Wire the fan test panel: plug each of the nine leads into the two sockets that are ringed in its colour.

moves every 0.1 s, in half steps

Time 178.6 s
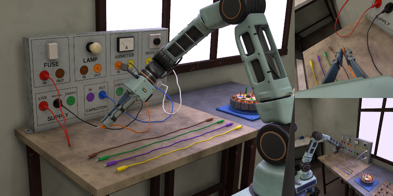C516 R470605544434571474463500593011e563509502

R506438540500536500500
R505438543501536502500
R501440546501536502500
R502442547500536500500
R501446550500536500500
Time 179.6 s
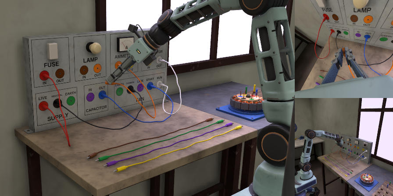C516 R471575571432570521530501595011e571503488

R492468563500538500500
R490474562500538500500
R486478563501538502500
R481486562501536502500
R477496561500536500500
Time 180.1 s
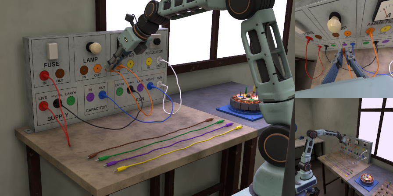C516 R468567590444570545563501578011e562505490

R471506557500536500500e428528505
R470516545502524501500
R474520533502512501500
R486514523
R491508511
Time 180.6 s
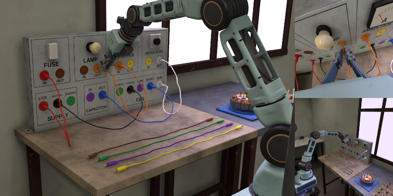C516 R461570601454570555577500564011e548512494

hold
hold
R500502500
hold
hold
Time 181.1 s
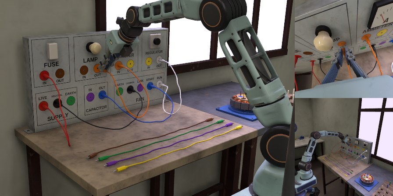C516 R461570601453570555576500565011e548512494

hold
hold
hold
R498498501
R494496500
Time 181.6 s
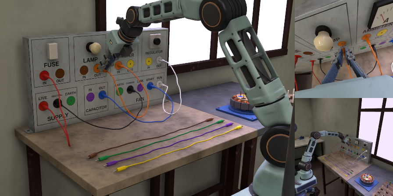C516 R461570601453570555576500565011e548512494

R492496502499502498500
R494498506
R494500508
R495500510501500502500
R492500509
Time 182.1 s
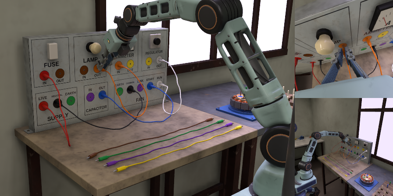C516 R459570603454570555577500564011e546514496

R492500507
R490498509
R491498511
R491500511
R489500512
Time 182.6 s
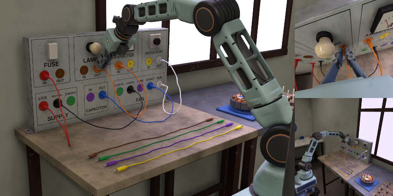C516 R458570604454571554577500564011e544515497

R486500515
R484500517
R485500519
R485500519
hold
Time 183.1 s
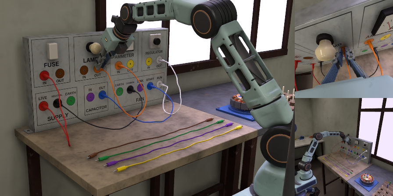C516 R457570605455572553577500564011e543517499

R485500519
hold
hold
R494500508
R502502499
R503502497
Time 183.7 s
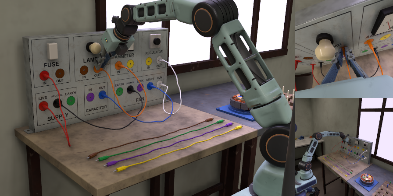C516 R457570605454570554577501564011e544516498

hold
hold
R502500499
R502500499498500499514
hold
R502500499500500500500
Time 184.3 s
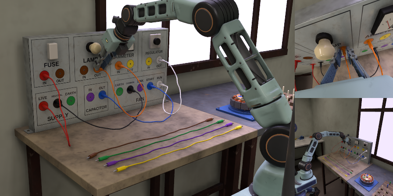C516 R457570605454570554577501564025e544515498

hold
R499498498
R501496498
R506490492
R516478483
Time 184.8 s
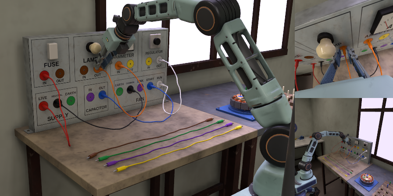C516 R458568604454570555577501564025e545515497

R520470471500498500500
R519478452500486500500
R514496435499472498500
R512506429499464498500
R509508428500462500500
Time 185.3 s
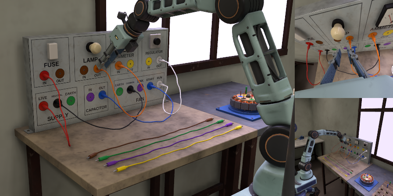C516 R462566588444570544562500579025e557507491

R508510429498462501500
R508512429498462499500
R506514431499462498500
R506514431500462500500
R507516433498462501500
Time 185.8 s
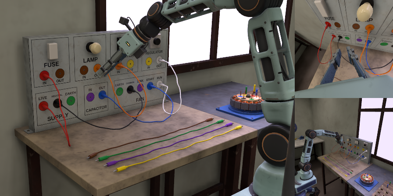C516 R464569569432570522531500595025e568503489

R505518434498462499500
R505520436499462498500
R505524436500462500500
R504526438500460500500
R503528441499462498500
